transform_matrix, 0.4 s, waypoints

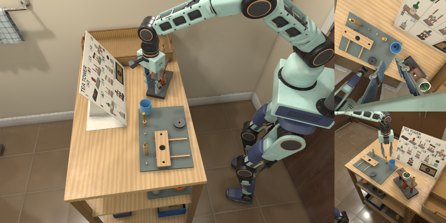R 595 175 207, 0 -1 -100, 93 -38 0, 37. Base. Camera 308 851 969, 19 -58 -79, -95 -31 0
matrix: 0.376 0.926 -0.002 0.595 0.926 -0.376 -0.006 0.175 -0.006 0.000 -1.000 0.207; gripper: 0.037
base: 0.000 0.000 0.000

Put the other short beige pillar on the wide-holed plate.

matrix: 0.376 0.927 0.006 0.571 0.927 -0.376 -0.004 0.314 -0.002 0.007 -1.000 0.174
